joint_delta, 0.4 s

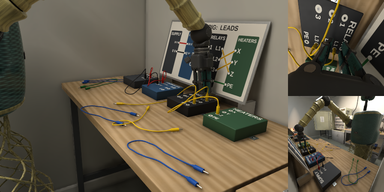R joints 128 10 4 83 -25 -46 100, 868 -331 941, 1 -15 -99, 100 4 0, 28. Torso joints 651. Base. Camera 194 -1133 1230, 42 86 -30, 90 -44 0

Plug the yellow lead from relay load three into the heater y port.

R585518533553505459463500 B500500500
